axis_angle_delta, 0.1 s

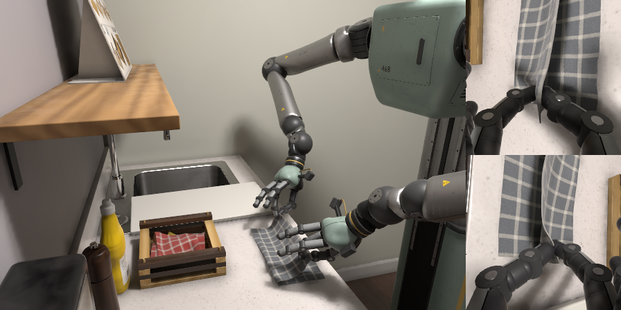R 421 -71 966, 46 49 -74, 81 11 58, 0, tips 0 2 142, 23 78 145, 0 11 149, -23 78 145. L 437 141 967, 47 -46 -75, -83 7 -56, 0, tips 0 2 144, 23 -77 146, 0 -10 148, -23 -78 145. Base. Camera 774 753 1465, -23 -91 -33, -97 25 -1

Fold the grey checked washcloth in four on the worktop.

right position: -0.7 0.1 -0.7; rotation: 0.32 -0.93 -0.16 0.3; thumb: 0.0 2.0 -1.3; index: 0.0 0.0 0.0; middle: 0.0 -4.6 -3.4
left position: -0.6 0.1 -0.7; rotation: 0.28 -0.80 0.54 0.9; gripper: 0.0; thumb: 0.0 -2.6 -1.7; middle: 0.0 4.3 -3.1; ring: 0.0 0.0 0.0
base: 0.0 0.0 0.0
